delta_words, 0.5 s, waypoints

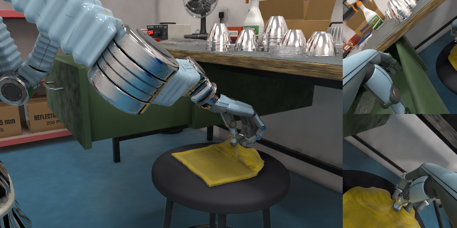R 174 285 762, 0 100 0, 91 0 42, 0, tips 17 79 125, 25 96 127, 6 97 127, -11 93 123, -28 95 106. L -121 114 884, 0 100 0, -83 0 -56, 108, tips 16 -23 126, 25 -155 127, 7 -155 127, -11 -156 122, -28 -156 103. Camera 820, 0 27 96, 100 1 0

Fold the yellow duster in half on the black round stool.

R left 20 up 14 near 7 tipaway 0 close 1t501505499i499496499m500499500r500500500l500500500 L right 0
